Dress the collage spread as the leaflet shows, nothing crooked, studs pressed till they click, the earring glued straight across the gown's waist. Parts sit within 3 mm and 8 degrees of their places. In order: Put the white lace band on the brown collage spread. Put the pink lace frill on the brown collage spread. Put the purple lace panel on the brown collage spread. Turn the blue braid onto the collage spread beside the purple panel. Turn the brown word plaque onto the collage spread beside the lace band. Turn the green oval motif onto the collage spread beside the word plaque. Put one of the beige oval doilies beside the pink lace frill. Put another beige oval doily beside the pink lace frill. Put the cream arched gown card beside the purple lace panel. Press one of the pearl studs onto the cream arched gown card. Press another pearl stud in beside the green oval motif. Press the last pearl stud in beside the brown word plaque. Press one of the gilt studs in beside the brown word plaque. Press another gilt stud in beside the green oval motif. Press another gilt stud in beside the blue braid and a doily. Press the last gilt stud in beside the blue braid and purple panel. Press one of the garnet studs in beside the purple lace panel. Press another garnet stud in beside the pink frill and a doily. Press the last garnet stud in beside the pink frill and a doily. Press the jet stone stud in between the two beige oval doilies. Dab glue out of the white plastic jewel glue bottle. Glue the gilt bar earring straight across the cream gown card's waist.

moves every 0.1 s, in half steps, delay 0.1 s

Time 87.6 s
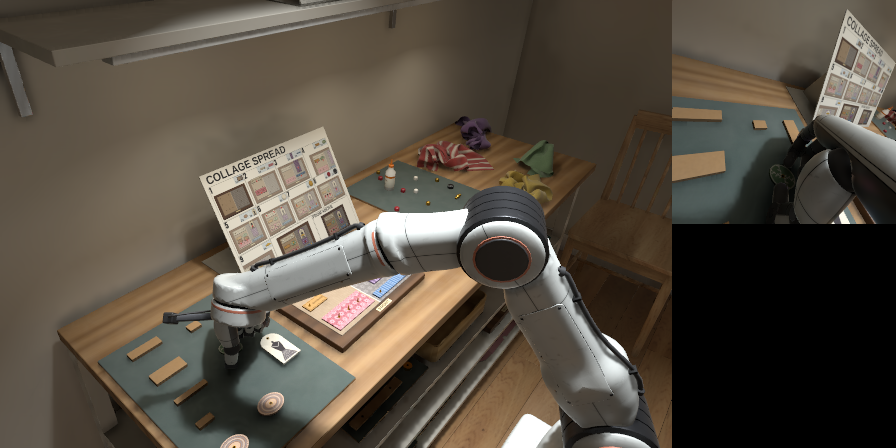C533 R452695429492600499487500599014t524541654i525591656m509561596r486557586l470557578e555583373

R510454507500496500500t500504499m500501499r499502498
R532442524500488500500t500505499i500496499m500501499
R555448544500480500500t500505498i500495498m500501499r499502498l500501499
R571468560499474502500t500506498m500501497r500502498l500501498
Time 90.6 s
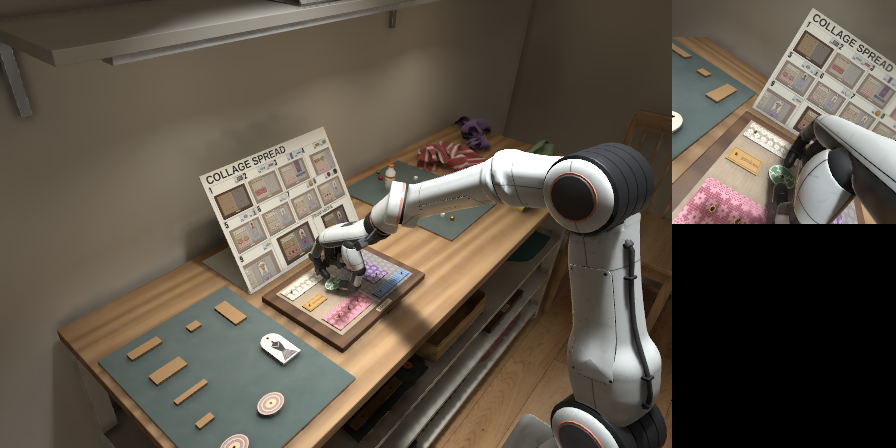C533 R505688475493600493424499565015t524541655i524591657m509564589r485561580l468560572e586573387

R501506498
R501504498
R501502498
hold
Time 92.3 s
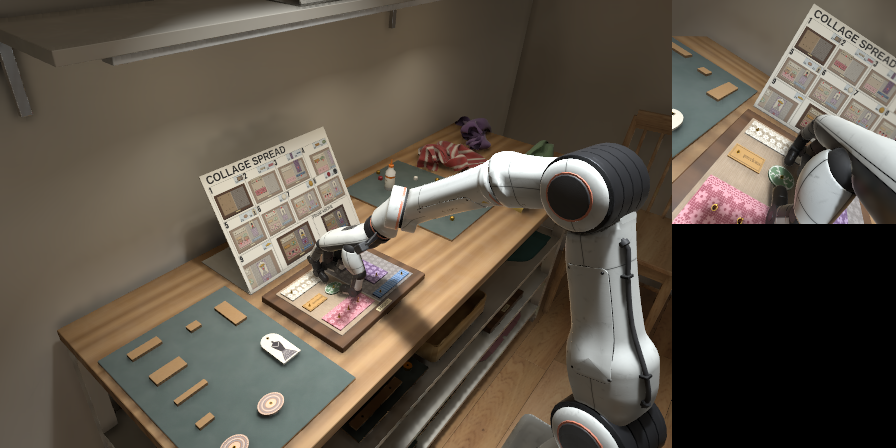C533 R505690475492599492424499565021t524537655i524596657m509563599r486558587l468557578e586574388

R479472438r500500503
R470486412t500499500m500500502r500500503
R467494403501500498500r500500503l500500502
R466498397r500500503
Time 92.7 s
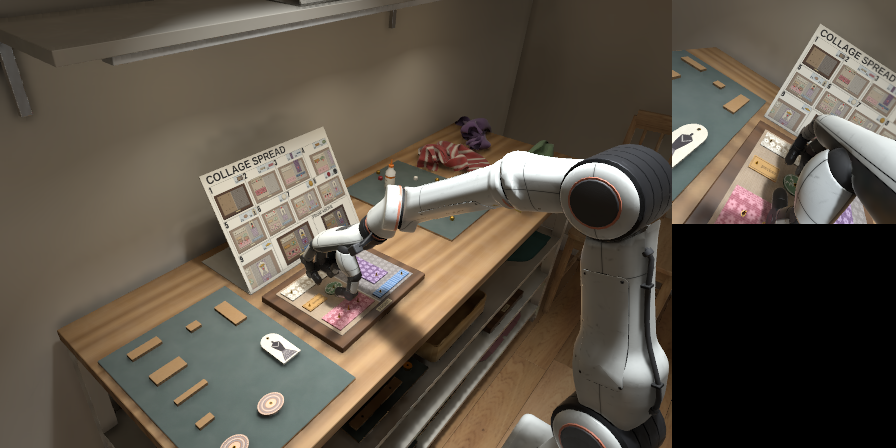C533 R501684463492599492424499565024t523535655i523598657m509562605r486557590l470555583e589571379

R464500399l500501502
R464498399498500499500
R464498399
R466498397498500499500
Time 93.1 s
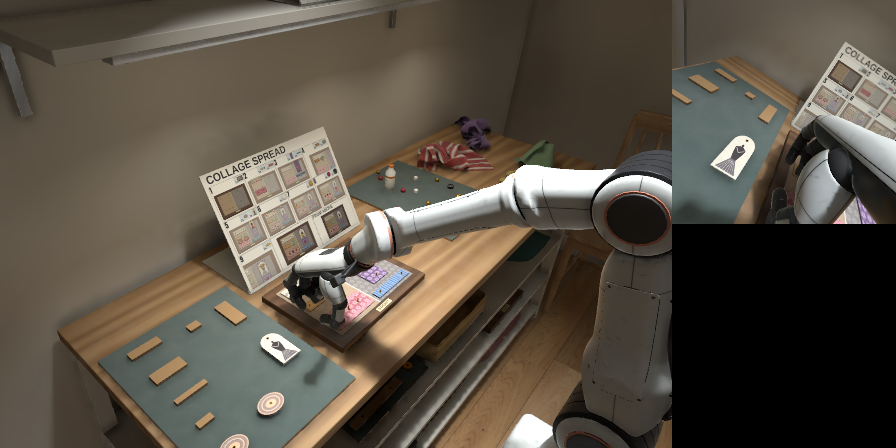C533 R494684444493600494424499565025t523534655i523598657m509562605r486558593l470555585e593568369

R464498396
R464498399498502499500
R464500399498502499500
R465500402
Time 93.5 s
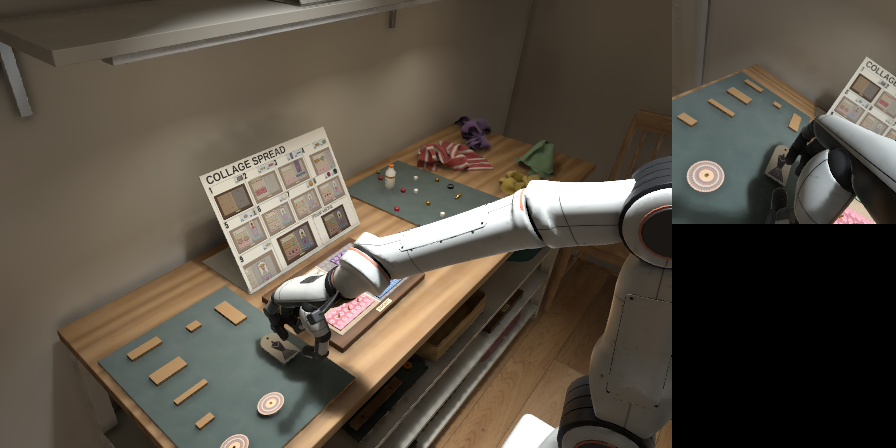C533 R485684419494600494425499566025t523534655i523598657m509562605r486558593l470556585e596568364

R467500403498500499500
R474506420
R482514444
R490516469
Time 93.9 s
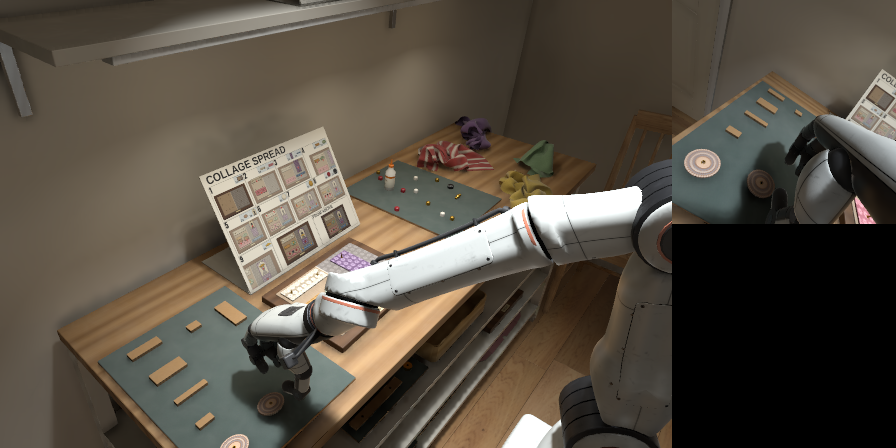C533 R478684398495600495425499566025t523534655i523598657m509562605r486558593l470556585e595568362

R496508488
hold
hold
hold
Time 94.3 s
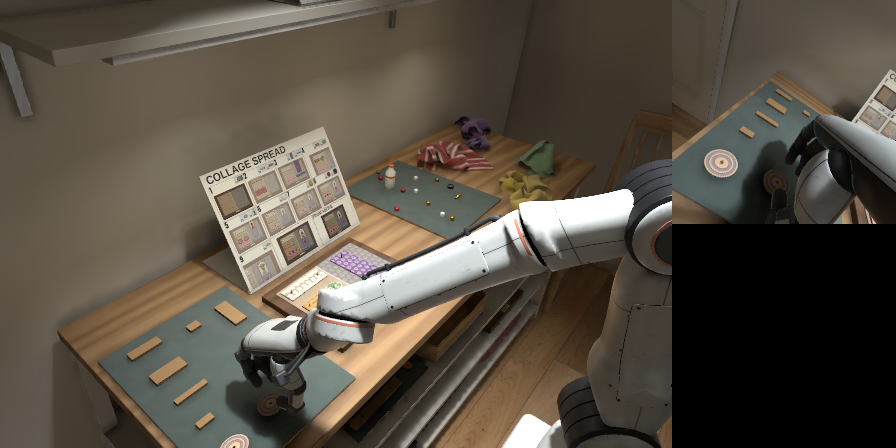C533 R477687394495600494425500566025t523534655i523598657m509562605r486558593l470556585e593568362

R502500501
R502506501
R503516502500502500500
R505522503
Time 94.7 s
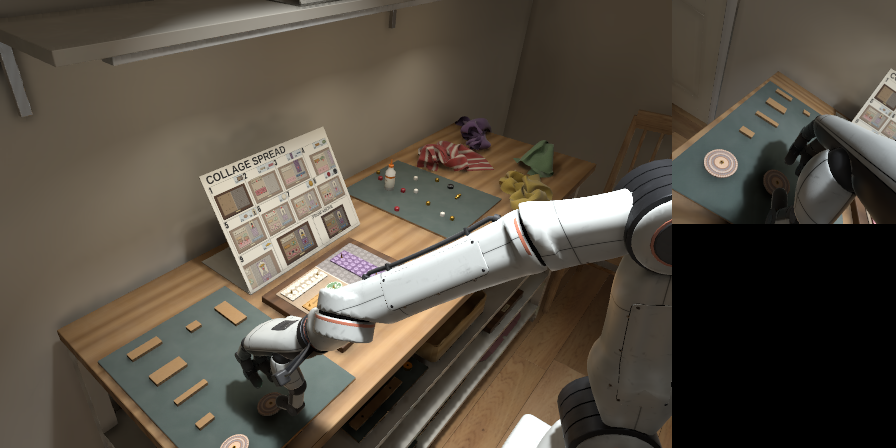C533 R477687394495600494425500566025t523534655i523598657m509562605r486558593l470556585e593568362

R504522501502502501500
R503518499
R502514501
R502510501
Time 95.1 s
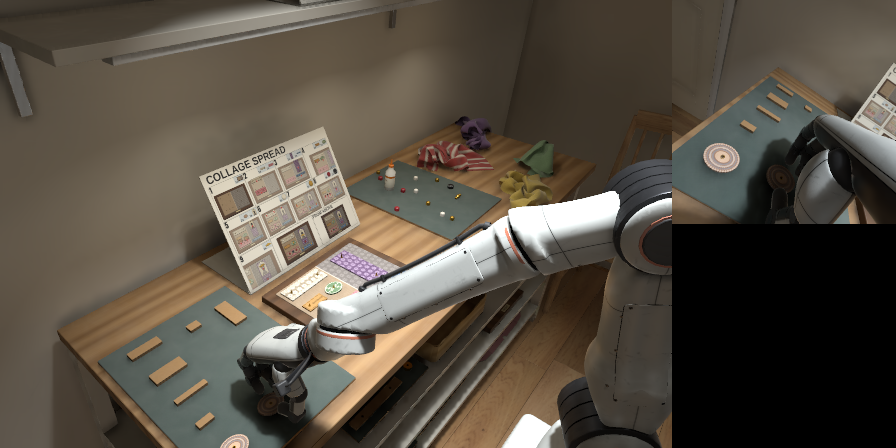C533 R477692395494600494426500567025t523534655i523598657m509562605r486558593l470556585e590568362

hold
hold
hold
Rt501506500i501494500
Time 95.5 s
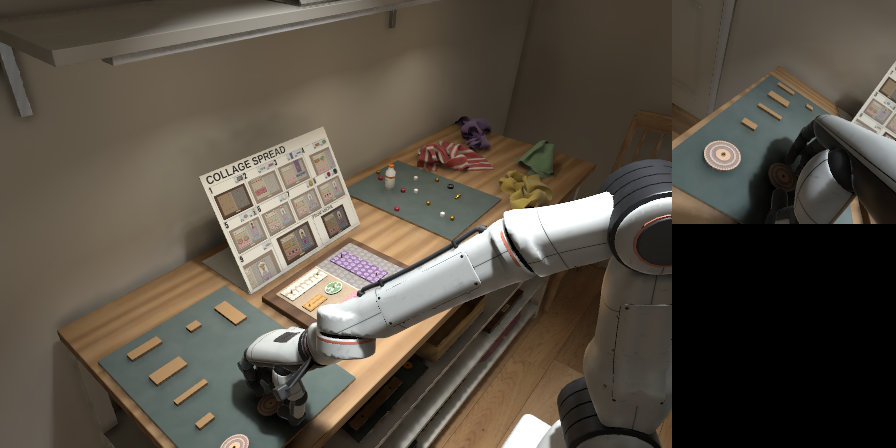C533 R477694395494600495426500567025t523534655i523598657m509562605r486558593l470556585e589568363

R501498503
Ri501494500
R502498501t500499499i500499499
Rt500501499i500497498m500500498r500500499l501500498
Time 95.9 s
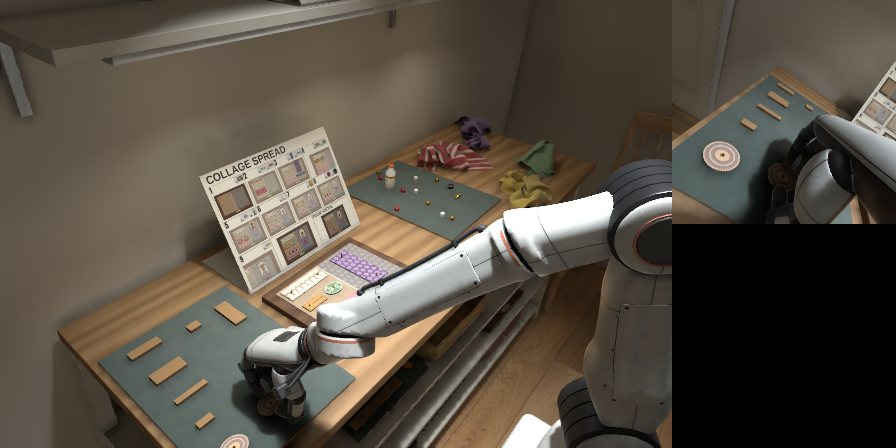C533 R477693395494600495426499567019t524538655i524594657m509562605r486558593l470556585e589568363

Rt500502499i501496498m500499495r500500496l501500496
Rt500504499
Ri500496499m500500495r500500496l501500496
Rt500505498i500495499m500500495r500500496l501501496
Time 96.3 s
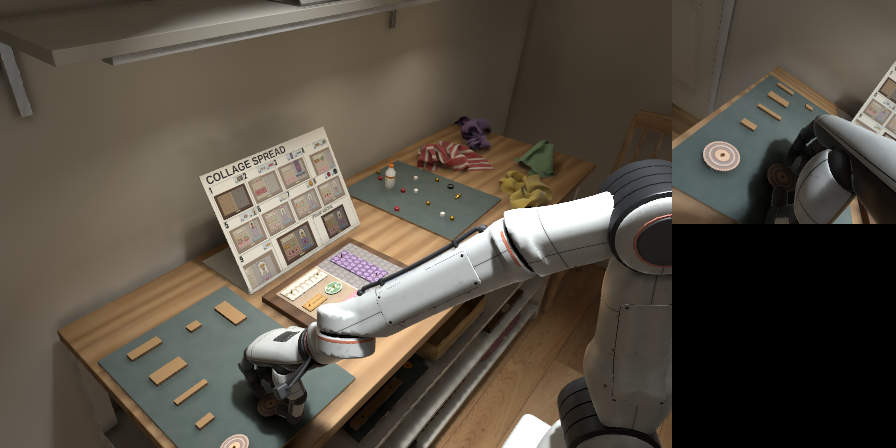C533 R477693395494600495426499567019t524537655i525593656m509561601r486557590l470556582e590568363

Rr500501496
Rm500500496r500501496l500501497
Rm500500496r500501496l500501497
hold
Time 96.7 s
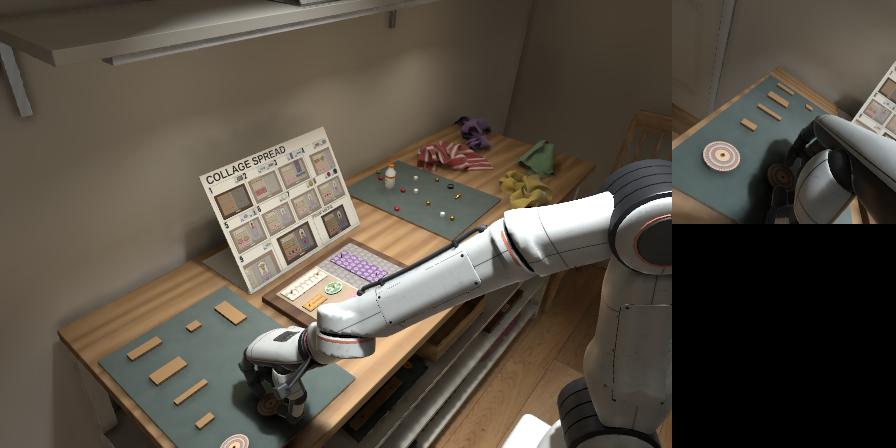C533 R477693395494600495426499567019t524537655i524593657m509561596r486558586l470557578e590568363

R502490501t501506498i501494498m500501496r500501496l500501497
R504472505l500501497
R510458517t501507498i501493498m500501497r499501497
R524456540t500507498m500502498r499502498l500501498
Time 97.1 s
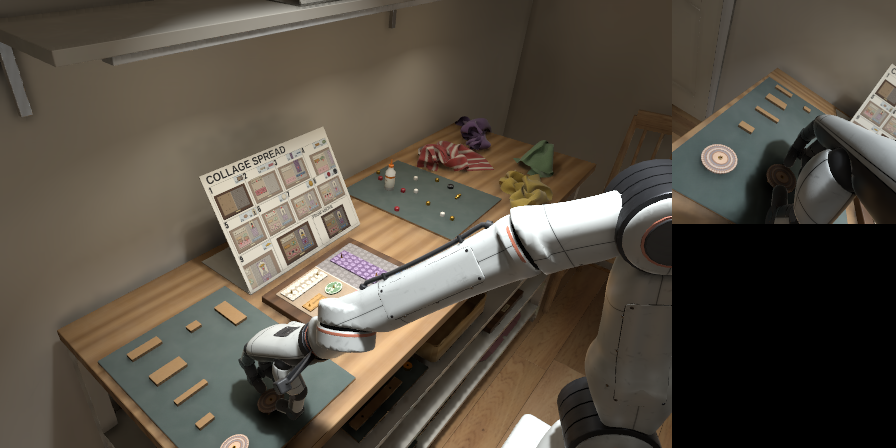C533 R477690396494600495426499567019t524538655i524593657m509562591r486559581l469559573e591568362

R535466562l500501499
R545482576
R550494584500498500500
R552498588502498501500
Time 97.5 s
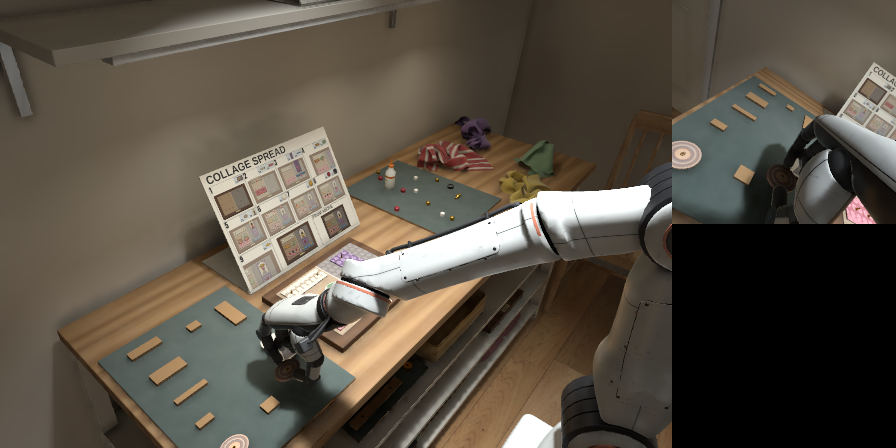C533 R485684409494600494426499567020t524538655i524593657m509564589r486560579l469560572e598567362

R552500588
R551498585
R551498585503500499500
R553498586
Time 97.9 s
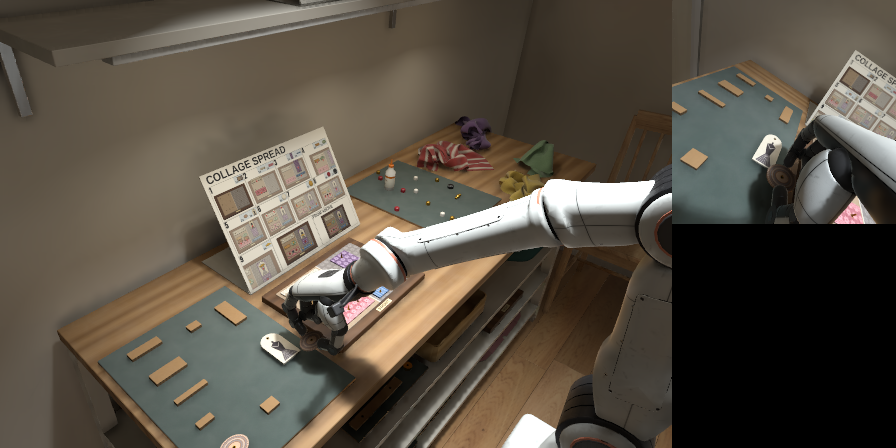C533 R496684428493600494425499566020t524538655i524593657m509564589r486560579l469560572e600567362

R550500584
R547500577503498499500
R539504565
R527514542
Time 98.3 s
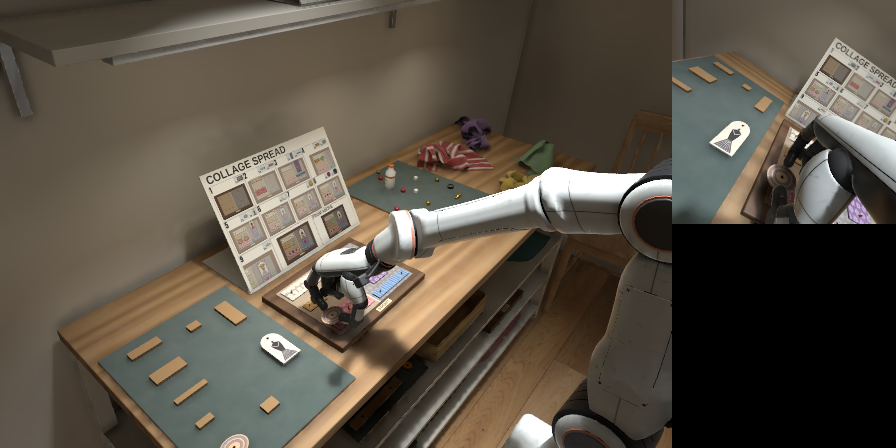C533 R504684444493600495425498566020t524538655i524593657m509564589r486560579l469560572e598567366

R515518524
R508510510
hold
hold
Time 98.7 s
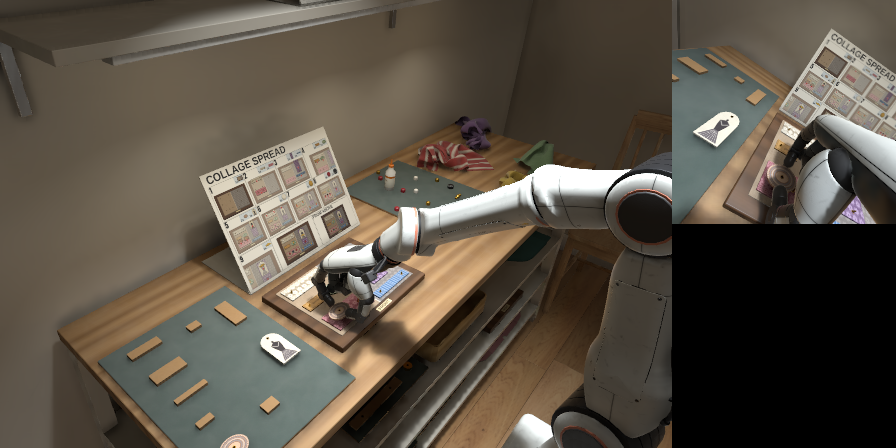C533 R508686450493600495424498565020t524538655i524593657m509564589r486560579l469560572e596568369

hold
hold
hold
R498500499
hold
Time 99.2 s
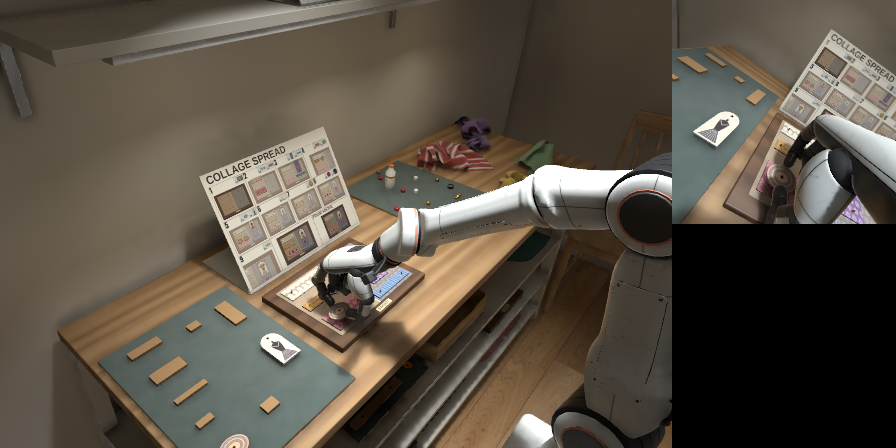C533 R508686450493600496424498565020t524538655i524593657m509564589r486560579l469560572e596568369

hold
hold
R503498499499500502500
R503500499497500505500
R503500499497498505500
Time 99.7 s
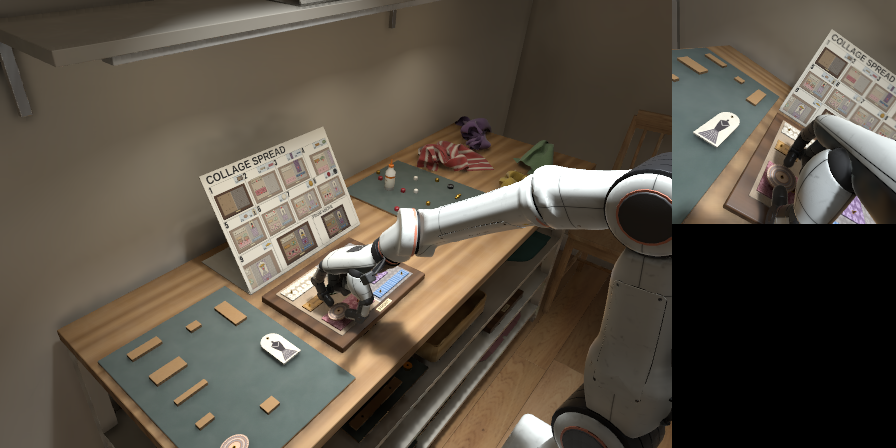C533 R508687450493600495424498565020t524538655i524593657m509564589r486560579l469560572e596568369

R502502501497498505500
R502500501497498505500
R502500501497498505500
R502502501
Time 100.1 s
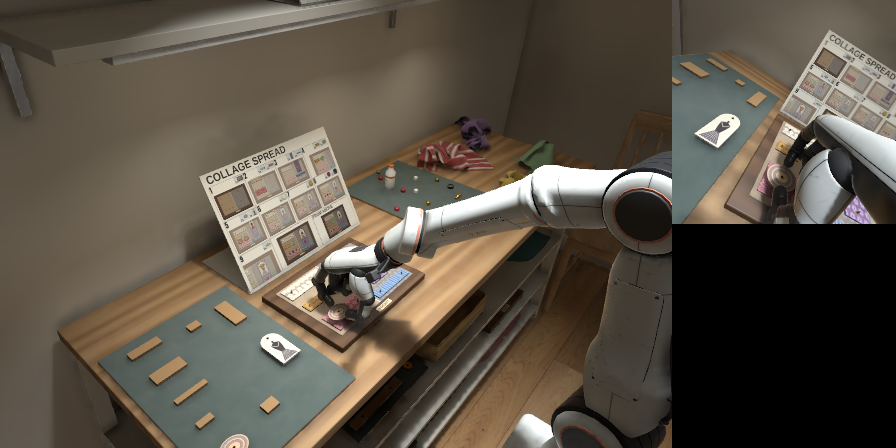C533 R508687450490599493423497564020t524538655i524593657m509564589r486560579l469560572e596568370

R502506501
R503506499
R503504499
hold
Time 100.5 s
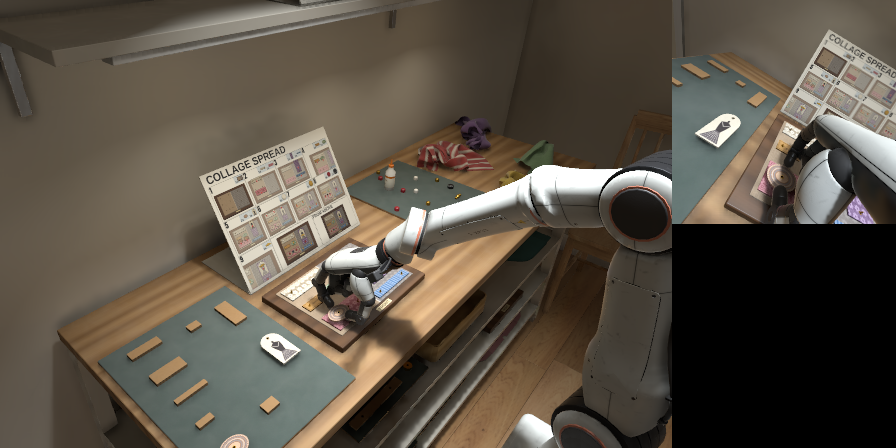C533 R508688450488599492423496564020t524538655i524593657m509564589r486560579l469560572e595568371

hold
hold
R501502498
R501506498
R500508500499500502500
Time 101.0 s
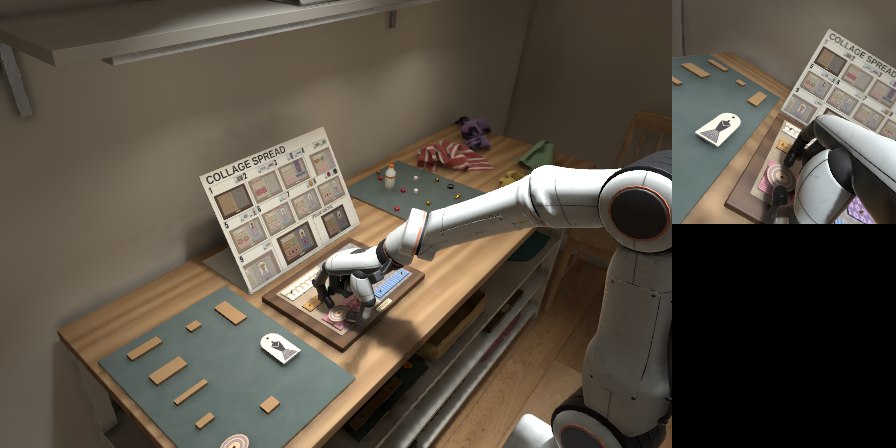C533 R508688450488599492423496564020t524538655i524593657m509564589r486560579l469560572e595568371

R500506500
hold
hold
hold
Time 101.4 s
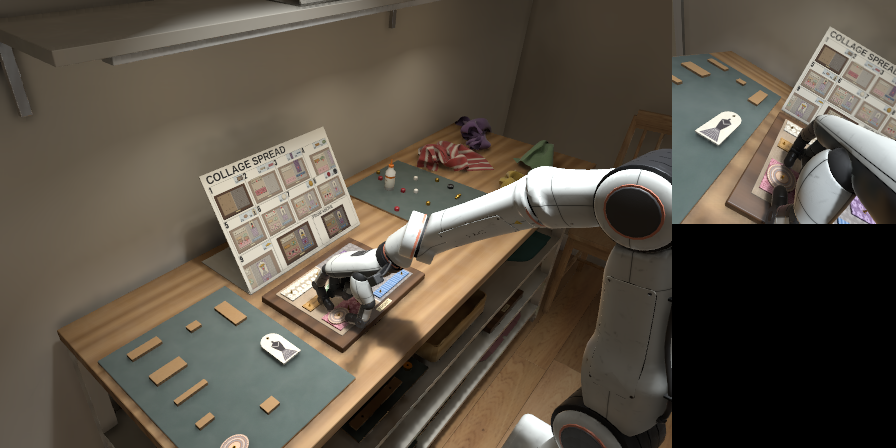C533 R508690450488599491423496564020t524538655i524593657m509564589r486560579l469560572e595568372

Rt500503499i501496498
Rt499500500i500499500
Rt500499500i500501500
Rt500498500i500502500
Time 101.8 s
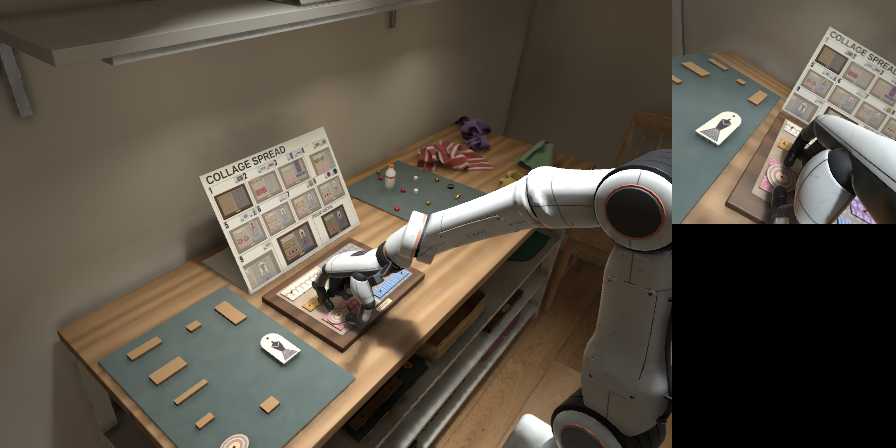C533 R508690450488599491423496564020t524537655i524593657m509564589r486560579l469560572e595568372

Rt500497500i500503500
Rt499496500i499506500m500498506r500497504l500499502
Rt499498500i499504499m500497510r500497509l501497507
Rm500497511r500497509l501498505
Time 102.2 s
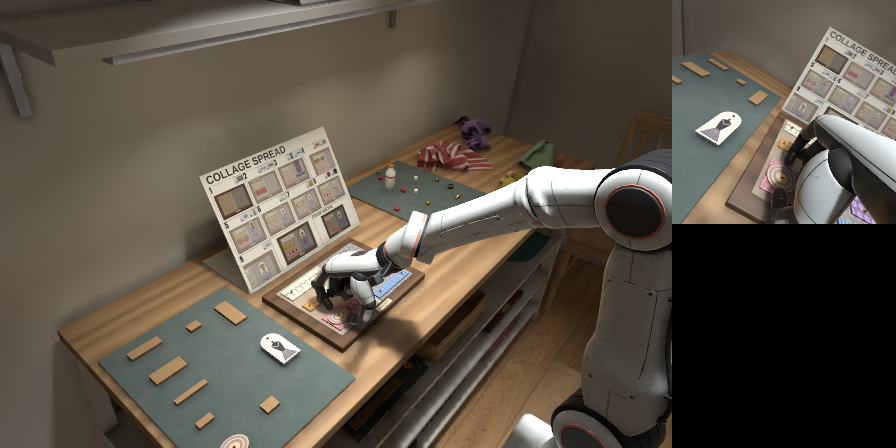C533 R508690450488599491423496564025t523534655i524597657m509563592r486558581l468559573e595568372

Rt500501500m500500509r500499504l501498508
Rm500501506r500500503l501499506
Rm500501504r500500503
hold
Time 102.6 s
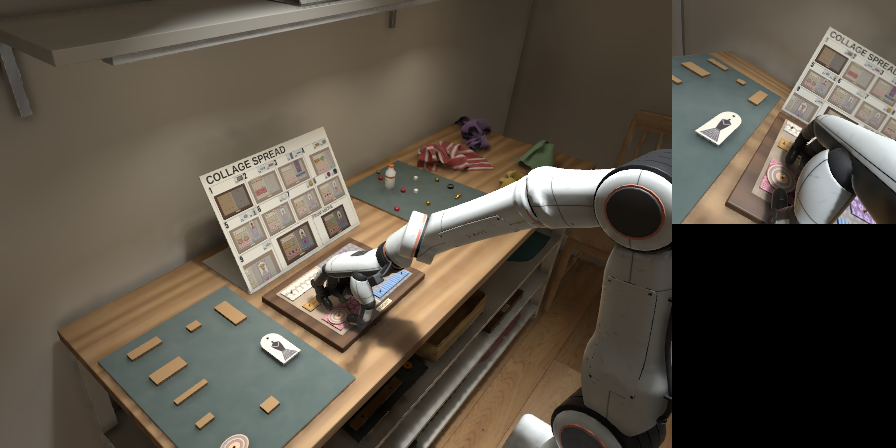C533 R508690450488599491423496564025t523534655i524599656m509562603r486557588l469556581e595568372

Rr500500503l501500502
Rm500500501r500500503
hold
R499488497
R494470491
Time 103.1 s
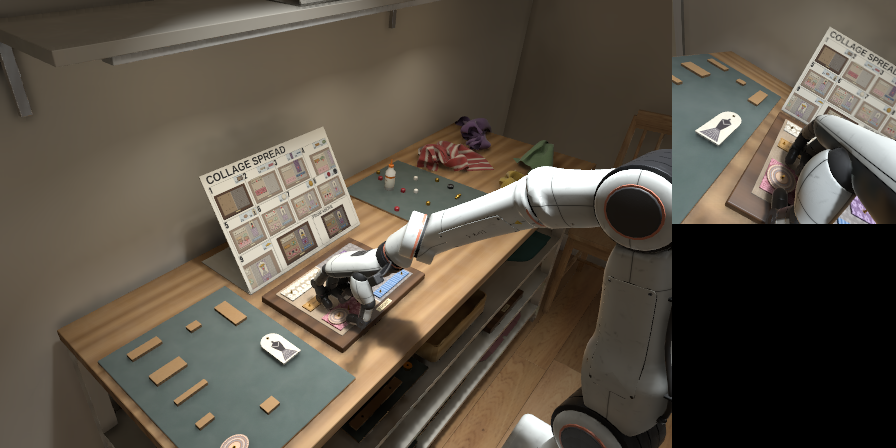C533 R508690450488599491423496564024t523534655i524599656m509562605r486557593l470556585e595568372

R479466474501500498500
R458478452
R443490438501502498500
R441496434499502497500
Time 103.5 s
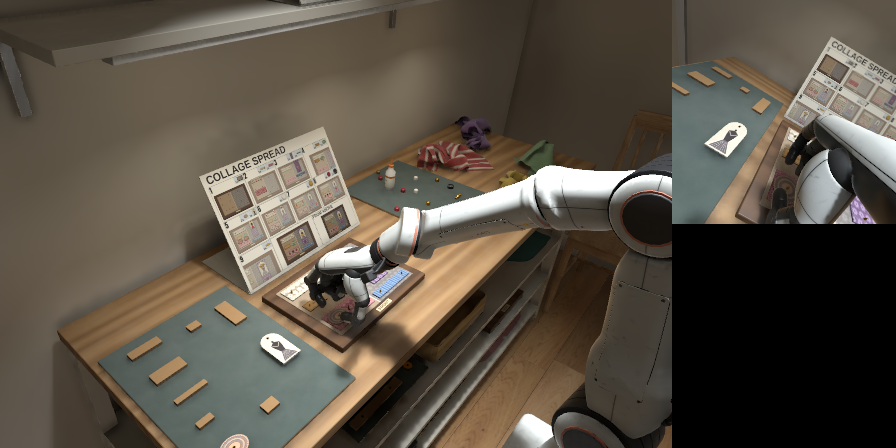C533 R503685445488599492424496564024t523534655i524599656m509562606r486557594l470556585e597568368

R439496433499502497500
R443498435
R445498432501502498500
R449498429
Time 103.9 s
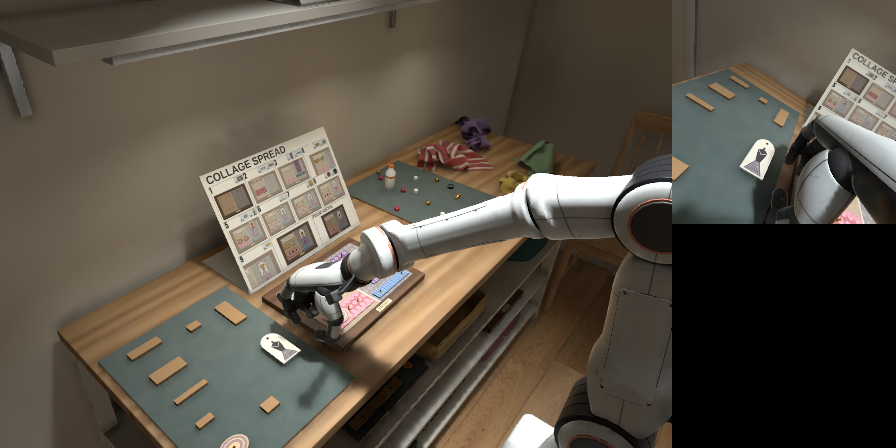C533 R490684430491599492424498565024t523534655i524599656m509562606r486557594l470556585e595568366

R449498425498502499500
R451498419498502499500
R453498413499502497500
R458498409499502497500
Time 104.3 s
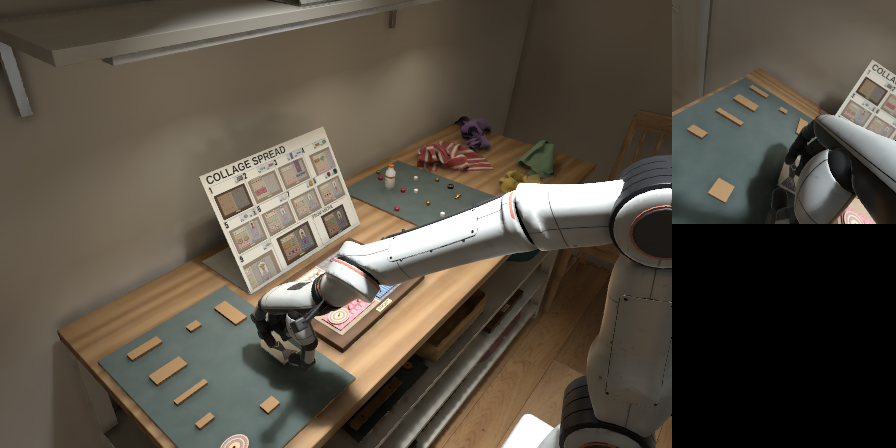C533 R479684414493599493426499567024t523534655i524599656m509562606r486557594l470556585e593568365

R463500405499502497500
R467500406498502499500
R469500407498502499500
R472500409499502497500
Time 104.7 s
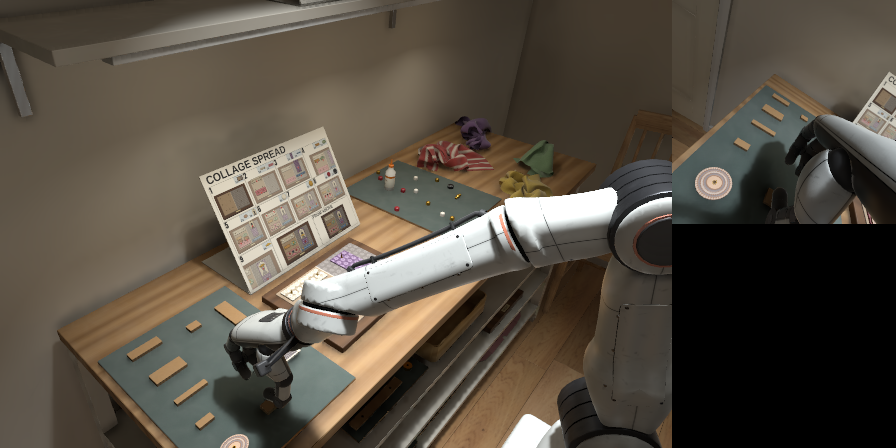C533 R471684396495600494427500568024t523534655i524599656m509562606r486557594l470556585e589568362

R474500413
R481506432498500499500
R488514453498500499500
R495516475
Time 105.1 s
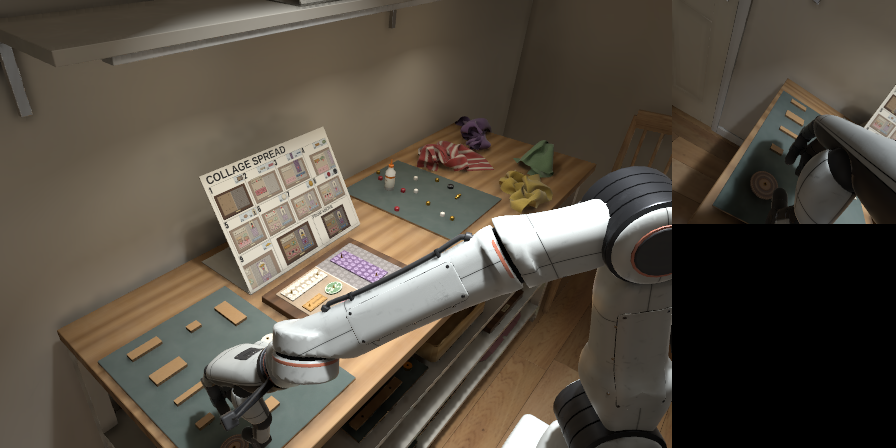C533 R464685376496600495428501569024t523534655i524599656m509562606r486557594l470556585e584569360

hold
hold
hold
R502498501
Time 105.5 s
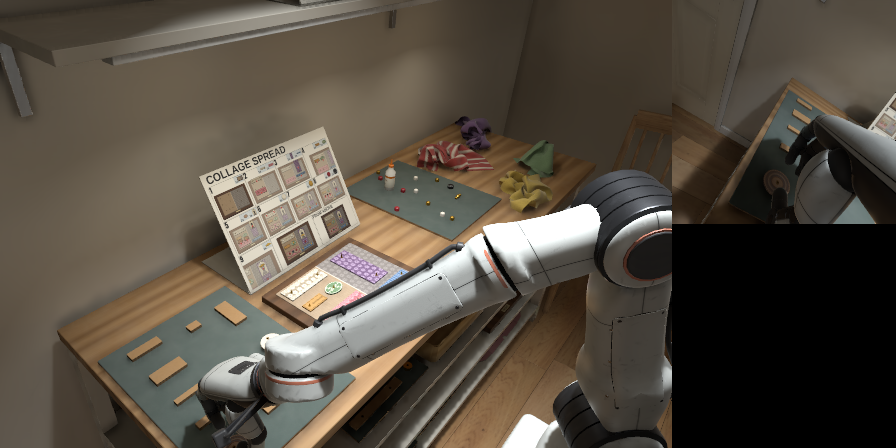C533 R464687372496600494428501569024t523534655i524599656m509562606r486557594l470556585e582570359

hold
hold
R503498502
hold
hold
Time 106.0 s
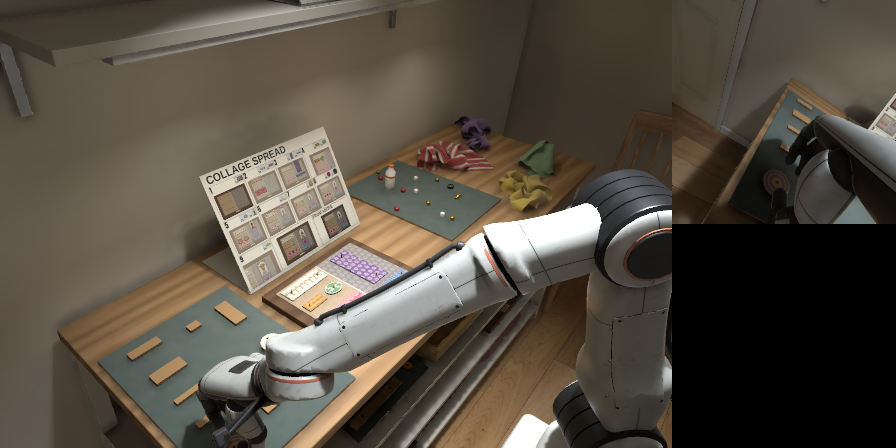C533 R464687372496600494428502569024t523534655i524599656m509562606r486557594l470556585e582570359

R502500501
R503510502499498502500
R503520502501496503500
R504524501501496503500
R503520499501498503500
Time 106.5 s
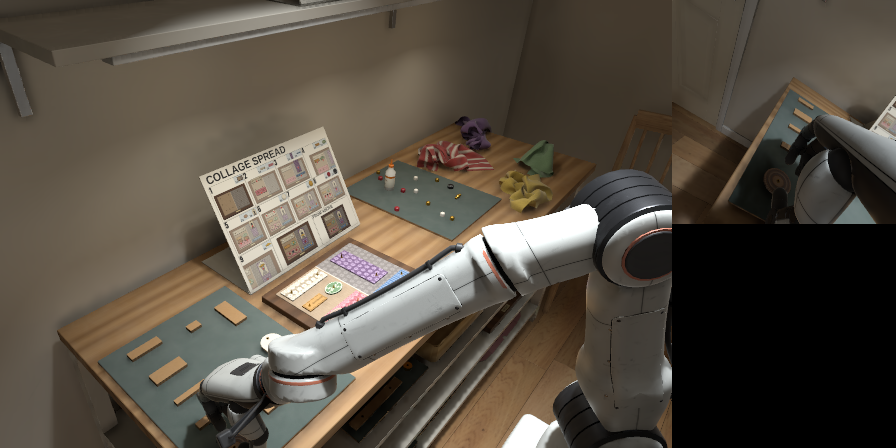C533 R464689373496600494427501568024t523534655i524599656m509562606r486557594l470556585e582570359

R503514502
R503510502
R502506501
hold
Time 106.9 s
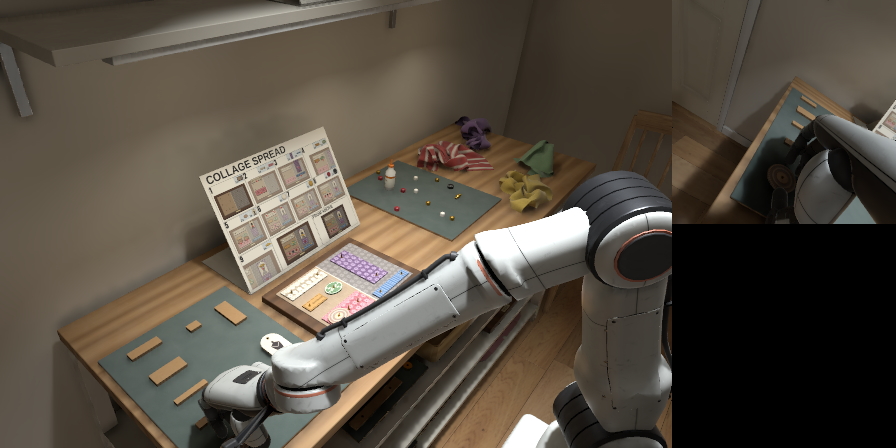C533 R464693373495600494426500567024t523534655i524599656m509562606r486557594l470556585e580570359

hold
hold
Rt501506500i501495500
R503496499
Ri501495500
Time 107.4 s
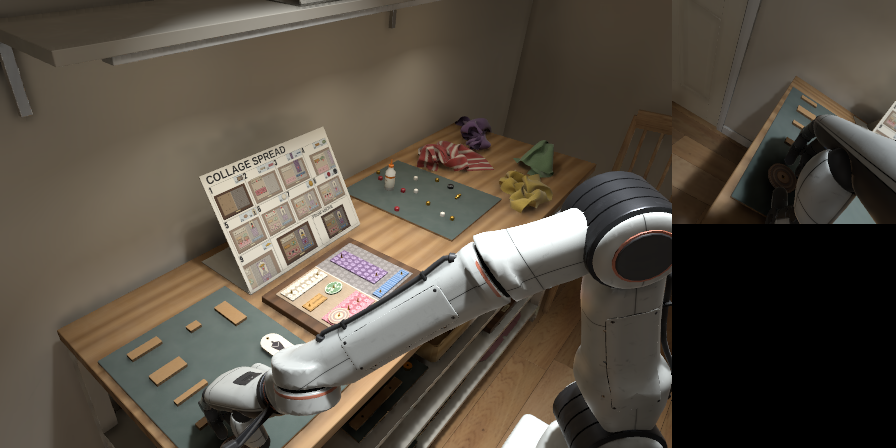C533 R464693373495600494426500568021t524537655i524596656m509562606r486557594l470556585e580570359

R503498499t500498500i499500500
Rt500499499i500498499m500500499r500501499l500500499
Rt500501498i500497498m500500495r500500496l500500496
Rt500502499
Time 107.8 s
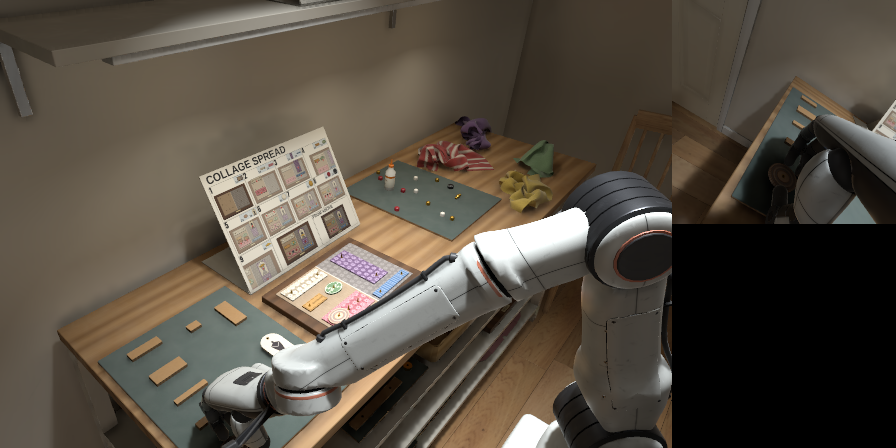C533 R464693372495600494426500568019t524538655i524594656m509562605r486557593l470556585e580570359

Rt500504499i500496499m500500495r500500496l501501496
Rm500500495r500500496l501501496
Rr500501496
Ri501495499m500500496r500501496l501501497
